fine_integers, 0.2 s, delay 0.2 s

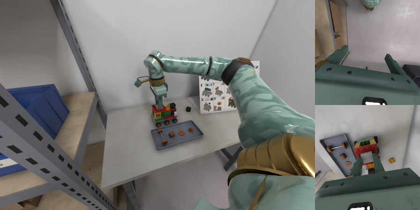R 524 -356 113, -3 -8 -100, 92 -40 0, 31. L 224 464 152, 0 -1 -100, -86 50 0, 110. Base. Head -42 36. Camera 203 -57 429, 60 -54 -59, -67 -74 0
52355,-35595,11284,25830,16966,-1040,3069,22394,46405,15158,15616,-27172,93,11000,0,0,0,-7328,6273

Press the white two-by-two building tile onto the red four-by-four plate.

52279,-35721,11038,25855,16993,-1190,2075,22498,46316,15211,15616,-27168,74,11000,0,5,0,-7329,6260
